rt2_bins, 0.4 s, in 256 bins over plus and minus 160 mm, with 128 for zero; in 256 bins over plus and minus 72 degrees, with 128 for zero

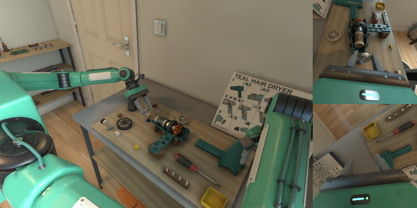R 482 -627 212, -1 0 -100, 33 94 -1, 68. L 591 -104 105, -12 -76 -64, -99 16 0, 43. Base. Camera 67 -594 651, 63 51 -58, 64 -77 2

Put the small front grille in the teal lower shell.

0 128 128 128 128 128 128 97 139 102 131 99 133 142 162 128 128 128
